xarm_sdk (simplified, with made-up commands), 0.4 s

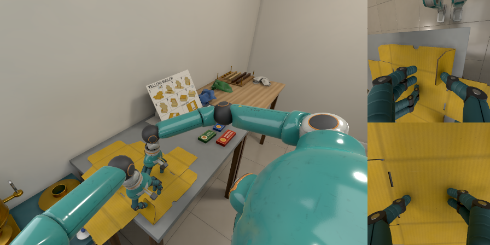R 551 -36 19, 0 1 -100, -1 100 1, 72, tips 0 -44 145, 12 44 146, -12 46 146. L 453 72 72, 0 -36 -93, 0 93 -36, 46, tips 0 32 145, 12 -31 146, -12 -31 146. Base. Camera 91 332 679, 53 -65 -54, -77 -64 2
right.set_servo_cartesian([550.8, -36.4, 18.5, 179.6, 0.2, -179.3])
right.set_gripper_position(486)
right.move_thumb(0.0, -44.5, 145.0)
right.move_index(11.5, 43.7, 145.8)
right.move_middle(-11.5, 45.8, 146.0)
left.set_servo_cartesian([452.7, 71.7, 71.9, -158.8, -0.1, 180.0])
left.set_gripper_position(309)
left.move_thumb(0.0, 31.9, 144.7)
left.move_index(11.5, -30.9, 146.2)
left.move_middle(-11.5, -31.1, 146.3)
base.move(0.0, 0.0, 0.0)

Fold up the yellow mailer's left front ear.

right.set_servo_cartesian([550.0, -39.6, 7.3, 180.6, -0.1, -179.5])
right.set_gripper_position(505)
right.move_thumb(0.0, -46.5, 146.0)
right.move_index(11.5, 45.7, 146.6)
right.move_middle(-11.5, 45.8, 146.8)
left.set_servo_cartesian([453.9, 35.5, 29.3, -166.8, -0.2, 180.0])
left.set_gripper_position(299)
left.move_thumb(0.0, 30.3, 145.2)
left.move_index(11.5, -31.2, 146.3)
left.move_middle(-11.5, -31.2, 146.3)
base.move(0.1, 0.0, 0.0)
